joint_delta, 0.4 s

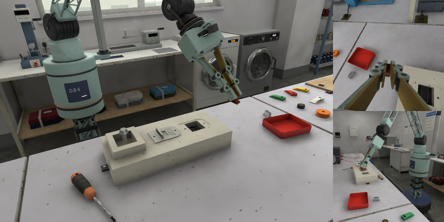R joints -27 43 102 -2 -4 26, 917 453 173, 56 29 -78, 14 -96 -25, 10. Torso joints 146. Camera 1455 -29 461, -82 36 -45, 43 90 -5

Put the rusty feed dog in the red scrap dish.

R455547373358611636490
